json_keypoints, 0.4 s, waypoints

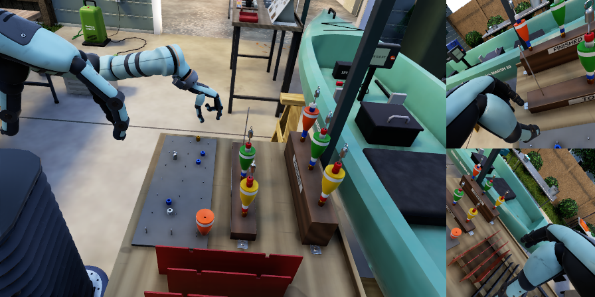R 408 -228 446, 0 0 -100, 100 0 0, 81, tips 13 -10 103, 18 89 104, 3 90 105. L 612 249 137, 9 -30 -95, -98 -22 -3, 23, tips 13 -15 104, 13 -64 105, 6 -37 62. Base. Camera 515 -477 616, 15 76 -63, 99 -14 7
{"right": {"points": [407.9, -228.5, 566.3, 357.3, -228.2, 446.4, 457.9, -228.1, 446.2], "thumb": [12.6, -10.3, 103.3], "index": [17.8, 89.0, 104.3], "middle": [3.4, 89.6, 105.3]}, "left": {"points": [601.3, 284.8, 250.8, 591.1, 244.5, 136.2, 633.4, 253.9, 137.3], "thumb": [12.7, -14.5, 104.4], "index": [12.5, -64.2, 105.2], "middle": [5.5, -36.8, 62.3]}, "base": [0.0, 0.0, 0.000]}

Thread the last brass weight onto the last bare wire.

{"right": {"points": [407.7, -227.6, 566.4, 357.1, -227.5, 446.6, 457.7, -227.4, 446.3]}, "left": {"points": [551.0, 389.7, 145.6, 551.1, 325.8, 41.7, 591.8, 340.7, 41.6], "thumb": [12.8, -14.5, 104.7], "index": [12.4, -64.3, 105.0], "middle": [4.7, -36.1, 61.7]}, "base": [-0.1, -0.1, 0.000]}
